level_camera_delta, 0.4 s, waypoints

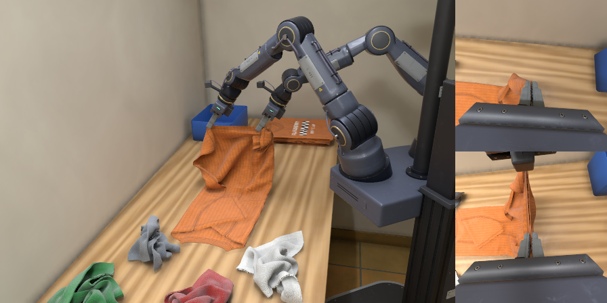R 92 570 1456, -52 84 16, 28 0 96, 5. L -99 569 1512, -52 84 15, 28 0 96, 3. Base. Camera 809, -2 41 91, 100 5 0

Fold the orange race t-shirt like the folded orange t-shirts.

R500499497500500500495 L499499498500500500497 B567450498
